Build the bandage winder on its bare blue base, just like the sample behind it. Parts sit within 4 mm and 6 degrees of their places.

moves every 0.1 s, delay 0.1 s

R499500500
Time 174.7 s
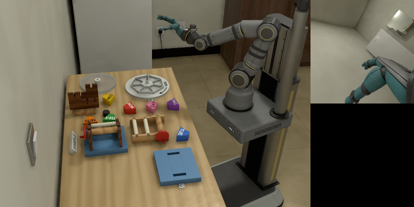C534 R506682682402482487490481598081t513490603i520589604m505590605e619669632

hold
Ri501500500
Rm501500500
Ri502500500m502500500
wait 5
R499497500
R499491500e500491500
R499482500e500482500
R499472500e501474500
R499466500e502472499
R499466500e502471499
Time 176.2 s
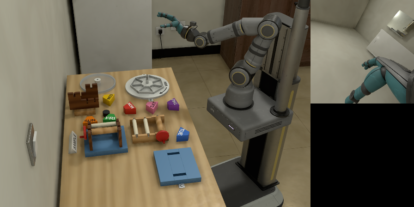C534 R506678682402482487490481598081t513490603i520589604m505590605e619665631

R499468500e501471499
R499471500e500471500
R499477500e498470501
R499485500e497477501
hold
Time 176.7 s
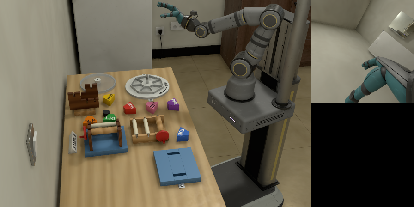C534 R506666682402482487490481598081t513490603i520589604m505590605e619654631

hold
hold
hold
B501499500
B508495500
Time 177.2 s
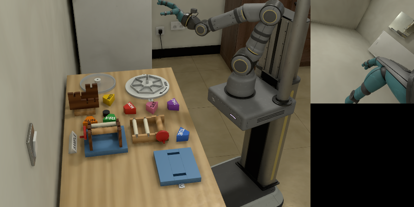C534 R506664682402482487490481598081t513490603i520589604m505590605e619650631

B521487500
B534479500
B542475500
B541476500
B532481500
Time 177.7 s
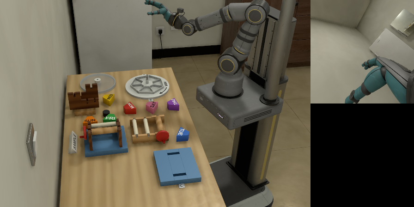C534 R489664683402483487490481598081t513490603i520589604m505590605e604650633

B518489500
hold
hold
hold
hold
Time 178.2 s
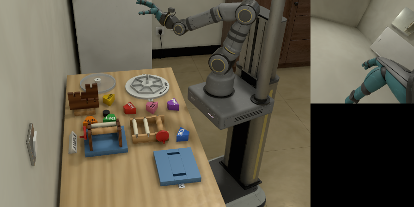C534 R482664684402482487490481598081t513490603i520589604m505590605e594650633

hold
hold
Ri500499500
R498501500498498497500t500506501i500491501m500494500
R496502499496496494500t500511501i500486501m500488500
R492506498492494490500t500512501i500487501m500488500
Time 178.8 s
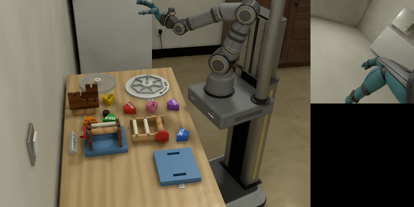C534 R481664684402484486489482598079t513493604i520583605m505586605e594650633

R489510496490492486500t500512500i500488500m500488500
R485515494489492483500t500511500i500489500m500488500
R482519492489491480500t500512500i500490500m500488500
R479523491489492478500t500511500i500495500m500489500
R477525490490492477500t500504500i500496500m500495500
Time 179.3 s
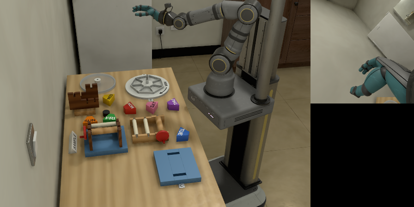C534 R477669681403500477477498597042t513511605i520565606m505567605e596651635

R475527489492493476500t500503500m500497500
R474529488494494476500t500502499i500497499m500498499
R472531488495494475500t501512497i500493498m500493498
R471532487497495475500t500501500i500499500m500499500
R469533486499496474500t500507499i500497500m500497500
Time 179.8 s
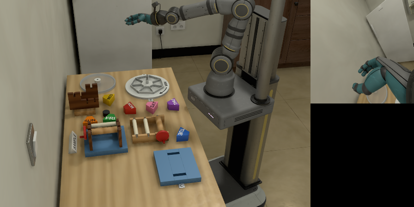C534 R467681677410527467471517594025t513521603i520558604m505559604e591648642

R469534485501497474500t499496501i500503501m500503501
R468535485502498475500
R467535484504498475500i500503500
R466536484506499475500
R465537484508499476500i500501500
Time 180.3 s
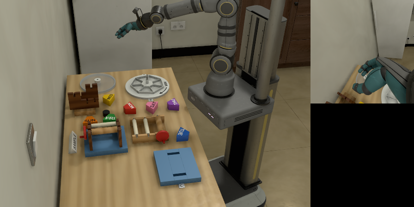C534 R456695671426556464474525593031t512518604i520561605m505561605e575647644

R465539483510500477500
R464540482511500478500
R463541482513501478500e438521498
R462543481515501479500
R461546480517501481500
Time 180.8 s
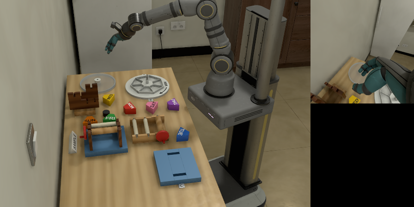C534 R443711665447581474481519596032t512517604i520562605m505562605e553651648

R460548479518501483500
R459550479516501487500
R461551479513501490500
R467546483
R475538488
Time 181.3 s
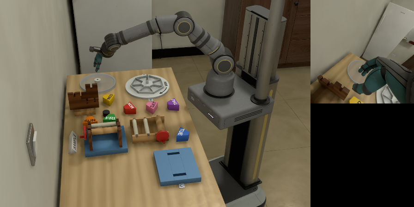C534 R428731658465594492485502599032t512517604i520562605m505562605e529666642

R485524493
R492513496
hold
hold
hold
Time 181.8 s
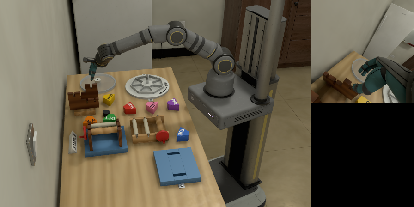C534 R423739655467594494485500599032t512517604i520562605m505562605e521676639

hold
R497509500
R493519500501500500500
R489532499
R486540498t500502500i500497500m500497500
R485544497i500499500m500499500
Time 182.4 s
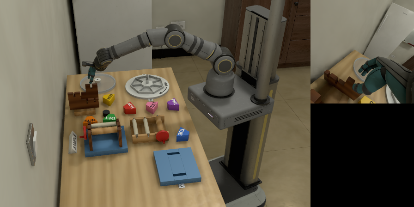C534 R421745655466594495485500599032t512517604i520562605m505561605e519680639

R485544497t501504500i500498500m500498500
R487539498t500503500i500497500m500497500
R489532498t500503500i500498500m500498500
R493521499500499501500t500501500i500498500m500498500
R496512499t500502500
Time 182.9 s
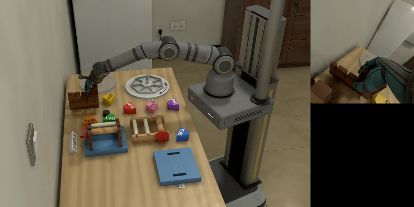C534 R416760654467594495485500599024t513522604i520558605m505558605e513694638

Rt500503500i500498500m500498500
Rt500501500i500499500m500499500
Rt500503499i500498499m500498499
Rt500503500i500495500m500496500
Ri500496500m500496500
Rt500502501i500497501m500496501
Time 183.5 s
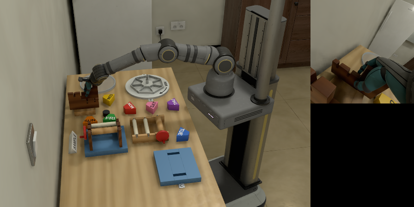C534 R415762654466594495484500599017t513525604i520555605m505555605e512696637

Rt500503500i500495500m500496500
Rt500504500i500495500m500495500
Rt500505500i500494500m500495500
Rt499500500i500499500m500497500
Rt500505499i499498499m500499499
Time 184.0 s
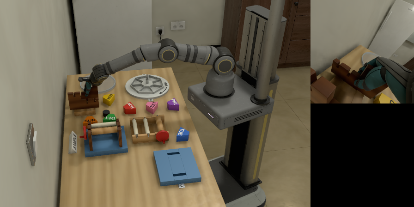C534 R415762654466594495484500599009t513527605i520549606m505549606e512696637

Rt500506498
Rt501508498i500496499m500498499
Rm500497499
hold
hold
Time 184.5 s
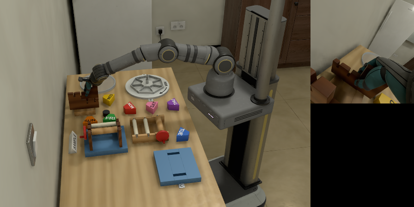C534 R415762654466594495484500599008t513528605i521549606m505549605e512696637

R500494500
R500488500
R499481501
R500477501
R500476500
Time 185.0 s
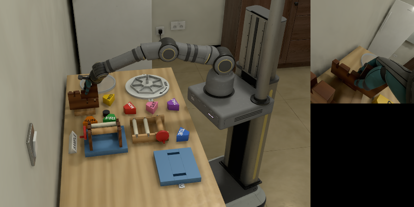C534 R415759654466594495484499599008t513528605i521548606m505549606e513695637

R500477500
R500484500
hold
hold
hold
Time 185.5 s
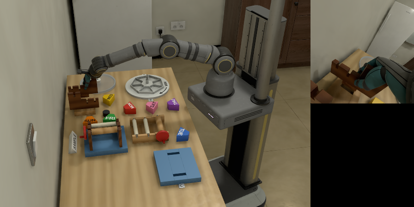C534 R415752654466594495484500599008t513528605i521548606m505549606e514692638

hold
R502489499
R504477496
R511462489e511472500
R519453481500499499500
R526453474499495495500
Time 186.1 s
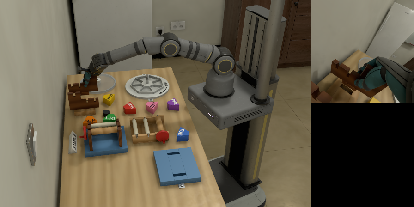C534 R416747653466594495484499599008t513528605i521548606m505549606e515688637

R531458469498490490500
R532467468497486486500
R531474468496483484500
R529480470495481483500
R528484470495479484500
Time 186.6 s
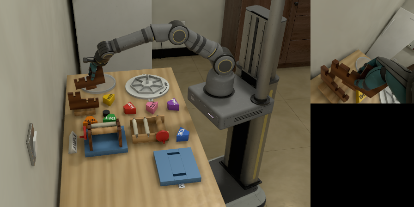C534 R427732642478597489472505596008t513528605i521548606m505549606e523674637

R528487471494479484500
R528489471494478485500
R527491471494478486500
R527492471494477486500
R527493472494477487500
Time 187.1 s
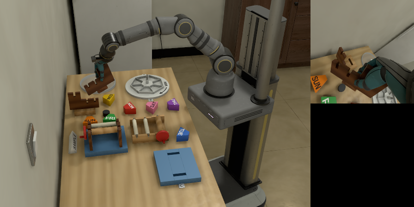C534 R438727630503598479449519584008t513528605i521548606m505549606e528667639

R527495472494477488500
R526496472493477489500
R526497472493477489500
R526497472493476490500
R526498472493476490500
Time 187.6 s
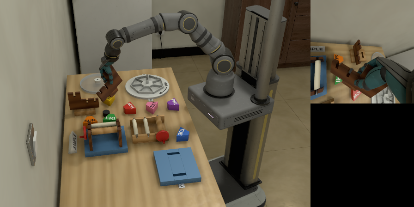C534 R449725619525594476430535563008t513528605i521548606m505549606e532664641

R526499473492476491500e504496508
R526500473492476492500t502506499
R525500473492476493500
R525501472492475494500
R525501472491475494500
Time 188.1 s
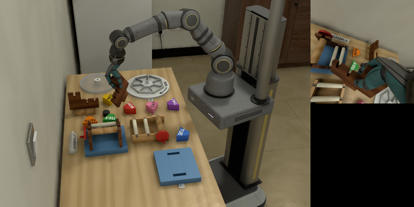C534 R460725608543588478419548534008t514527605i521548606m505549606e534662643

R526502472491475495500
R526503473491476496500
R526503473491476496500
R525504473491476497500
R525504474490475497500
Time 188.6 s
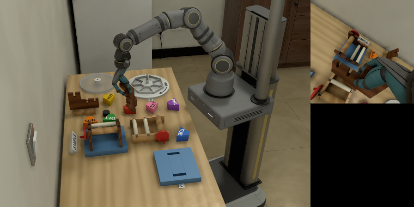C534 R470726597555582485417556501008t514527605i521548606m505549606e535661644

R525505474490475498500
R525504474490475499500
R525505474490476500500
R525505474489476500500
R525506474489476500500e494505506
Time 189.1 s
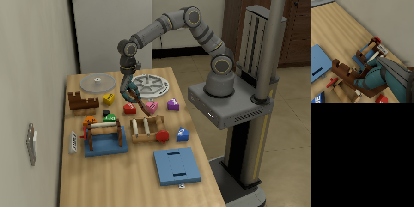C534 R480728587560580494423555467008t514527605i521548606m505549606e535661645

R525507474489476500500
R524507475489476501500
R524508475489476502500
R524508475488476503500
R524509476488476503500
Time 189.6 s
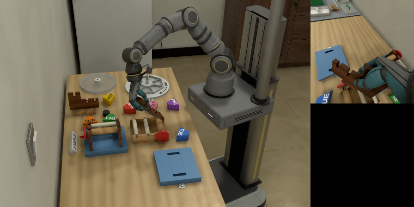C534 R490730577560580502439548437008t514527605i521548606m505549606e533663647

R524510476488477503500
R524510477488477504500
R524511477487477504500
R523511478487477505500
R523513478487478505500t500507498
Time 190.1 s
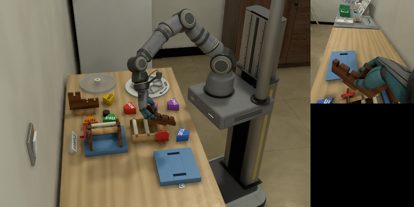C534 R499734568554584507461533414008t514527605i521548606m505549606e529666647

R522514479487478506500
R522515479486478506500
R520516481487479506500
R515512487490485504500
hold
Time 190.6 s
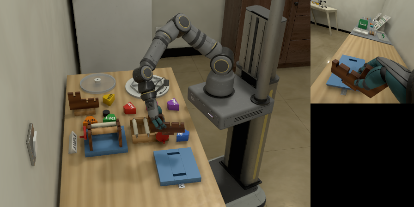C534 R507740560545589507486515402008t513528605i521548606m505549606e524672647

R504502497497496501500
hold
hold
hold
R505507496496494502500
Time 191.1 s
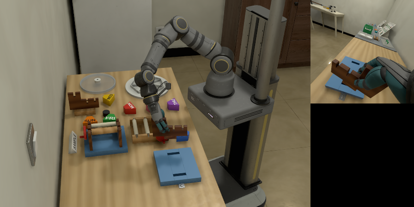C534 R509742558543590506494509401008t513528605i521548606m505549606e522674647

R510515491492488504500
R513524488490484505500
R512529489490485505500
R509530492493490504500
R505528496
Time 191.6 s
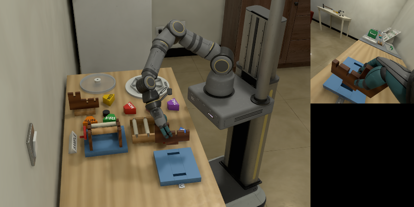C534 R513748555538592504507501400008t513528605i521548606m505549606e519679647

R503520498498498501500
R501512499
R500506500
hold
hold
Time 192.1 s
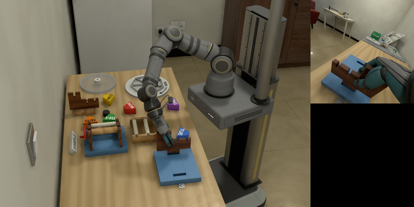C534 R514756553536593502512497401008t513528605i521548606m505549606e516684646

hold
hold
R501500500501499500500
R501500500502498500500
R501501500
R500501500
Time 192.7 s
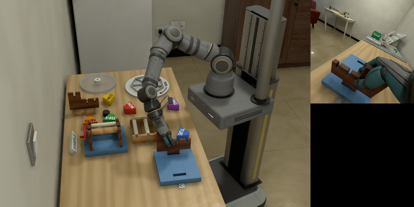C534 R514757553536593503513498401008t513528605i521548606m505549606e516684645

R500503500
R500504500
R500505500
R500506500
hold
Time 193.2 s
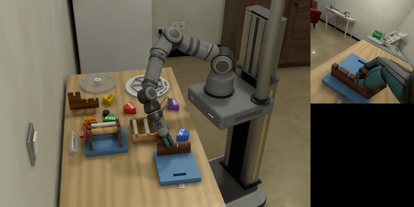C534 R514758553536593504514499401007t513528605i520546605m505549606e516685644

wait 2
R500503501t500504499m500497499
Rt500501500m500499500
Rt500499500i500501500m500501500
Rt500499500i500502500m500502500
Rt500498500i500503501m500502500
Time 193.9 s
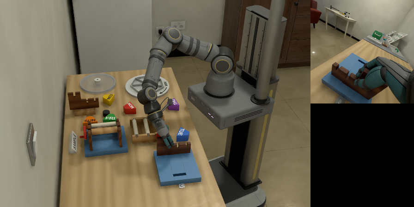C534 R514758553536593504514499401007t513527605i520545605m506550606e516685644

R499501500t500498500i500504501m500503500
R496493500t500495500i501510501m500505500
R492483499t500495499i500514500m500506499e501497502
R488471499i500513500
R485463500500500501500t500501499i500503500m500500499
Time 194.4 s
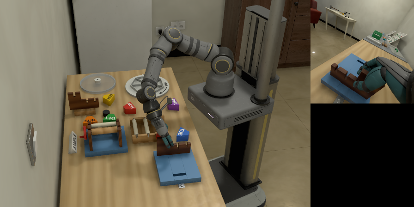C534 R513756553536593504514499401021t513522605i520556605m506556605e516685644

R481460505499500505500t500496500i500503500m500504500
R477461511499500511500t500495500i500503500m500505500
R469469524498500516500
R461479536497499520500
R454489546497499522500
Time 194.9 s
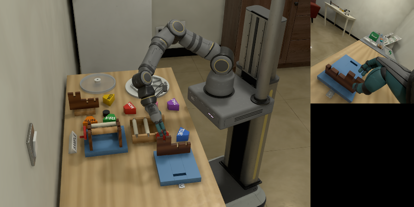C534 R504742557525597503514499401031t513518604i520562605m506562605e519678648

R451495552497499522500
R450499554497500522500
R450503554497500521500
R450505554497500520500
R450507553497500520500
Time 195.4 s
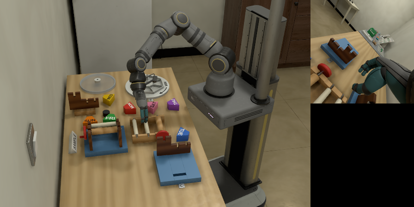C534 R484741576496600498515499401032t513517604i520562605m506562605e525674661

R450508554498500520500e507513533
R450509554498500520500
R450509554498500519500
R450510553497500519500
R449511553497500519500
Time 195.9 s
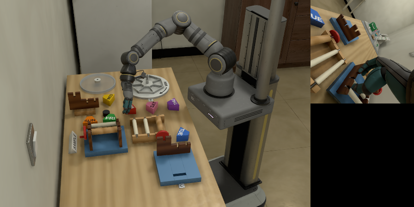C534 R464744597471595495515499401032t513517604i520562605m506562605e528679674

R449513553497500519500
R449513553498500519500
R449514552498500519500
R449515552498500520500
R449516551497500520500
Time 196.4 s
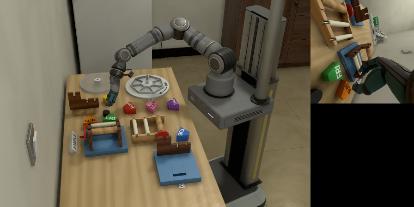C534 R444749617448585491516499401032t513517604i520562605m506562605e528690684

R449517549497501520500
R451518546497501520500
R457518537498501517500
R466516528499500514500
R478511516
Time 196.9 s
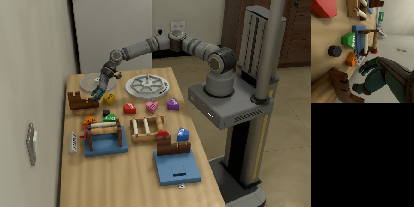C534 R425755634428569488516499401032t513517604i520562605m506562605e526707687

R488507508500500505500
hold
hold
hold
R500499500
hold
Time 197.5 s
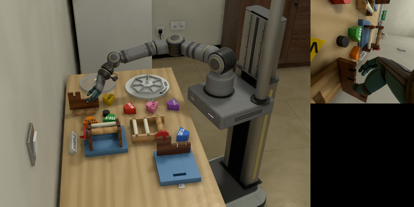C534 R420757638424564488516500401032t513517604i520562605m506562605e525713686

hold
hold
R500499500
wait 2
R491505498t500504500i500496500m500495500
R482512496500501500500
R476517495t500504500i500496500
R476518495t500503500i499500500m500499500
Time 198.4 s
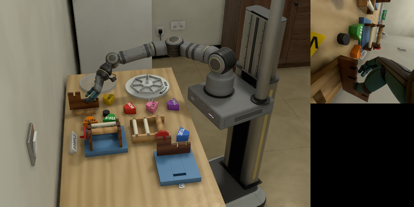C534 R417758637424564488516500401026t513520604i520559605m506558605e523714684

R483514497t500501500i500499500
Rt500502500m500499500
R496503499t500502500m500498500
Rt500502500i500497500m500497500
Rt499504500i500496500m500495500
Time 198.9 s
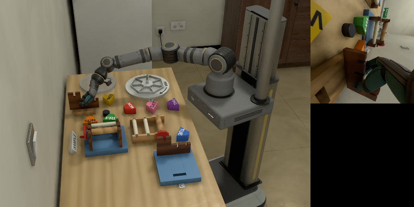C534 R412763636424564488515500401021t513523604i520557605m506556605e518718676

Rm500495500
Rt500504500i500496500m500495500
Rt500504500i500496500m500495500
Rt500504500i500496500m500495500
Rt500499500i500496500m499500500
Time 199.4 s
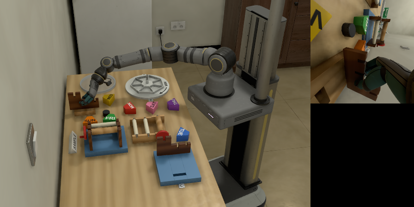C534 R412763636424564489515500401011t513527605i520551605m506549606e518718676

Ri500496501m500501500
Ri500496500
Rt500505499i499500499m500497499
Rt501507499i499500499
hold
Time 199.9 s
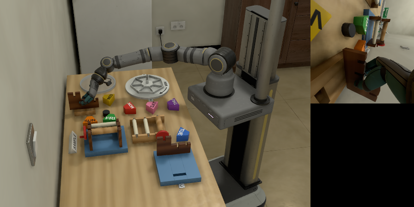C534 R412763636424564489515500401010t513526605i520549605m506549605e518718676

hold
R500492500t500504499i500498499m500497499
R500485500
R500475500
R500467499
R500459499
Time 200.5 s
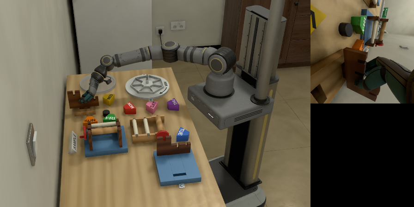C534 R412759636424564489515500401009t513527605i520549605m506549606e518716676

R500453500
R500449500
R500448500
R500454500
R501463500
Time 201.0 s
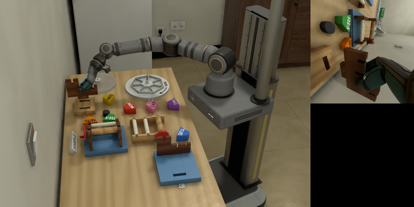C534 R412742636424564489515500401009t513527605i520549605m506549606e519707677

R501477500
R500487500
hold
hold
hold
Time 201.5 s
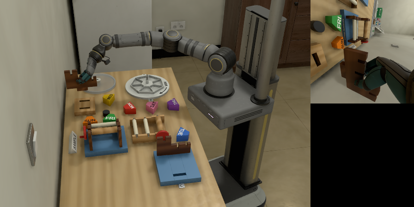C534 R412733636424564489515500401009t513527605i520549605m506549606e519703676

hold
B499502500
B495509500
B489520500
B483531501
B478540501
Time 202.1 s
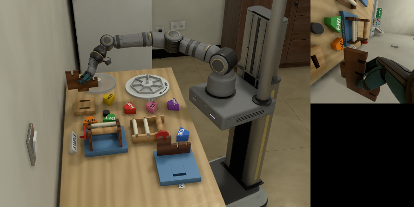C534 R415733634424564488515500401009t513527605i520549605m506549606e522703674

R502499499 B473548501
B470554501
B468557501
B468559501
B468559501
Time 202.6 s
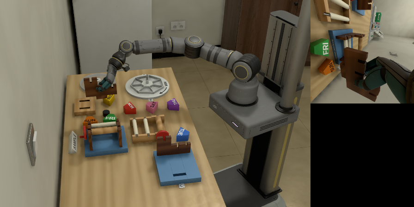C534 R439733617424564488515500401009t513527605i520549605m506549606e546703657

B469557502
B470553501
B474547501
B479539501
B484529501
